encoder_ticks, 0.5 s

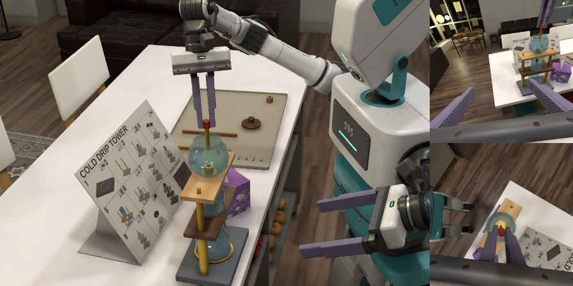R joints 121 14 -80 59 -62 108 -27, 484 -42 406, 2 25 -97, 99 -11 -1, 16. L joints 13 52 55 135 -76 99 4, 356 318 349, 74 -52 -42, -58 -82 0, 128. Torso joints 393. Base. Camera 707 1114 1055, -17 -84 -52, -97 23 -4
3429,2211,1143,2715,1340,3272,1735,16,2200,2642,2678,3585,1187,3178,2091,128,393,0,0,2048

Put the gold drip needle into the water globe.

3449,2183,1077,2709,1358,3265,1727,0,2201,2642,2678,3585,1187,3178,2091,128,392,0,0,2048
